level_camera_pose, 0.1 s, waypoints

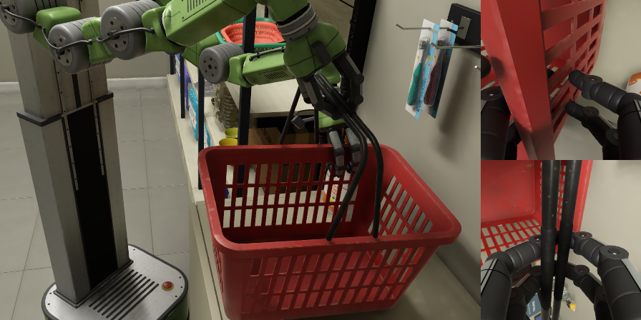R 187 307 695, 57 82 2, 79 -56 24, 0, tips 18 -7 146, 18 2 146, -18 2 146, -18 -7 146. L 251 521 844, 26 84 -48, -14 53 84, 12, tips 18 15 146, 18 -13 146, -18 -14 146, -18 13 145. Camera 1604, 2 52 86, 100 -5 0
R547577424557582502579444524000t500500500i500500500m500500500r500500500 L563630461526584452486553584012t500500500i500500500m500500500r500500500

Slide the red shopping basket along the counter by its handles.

R546575424557582502579444524000t500532477i500456460m500456461r500545462 L562628462526584452486553584054t500521500i500477501m500478501r500523501
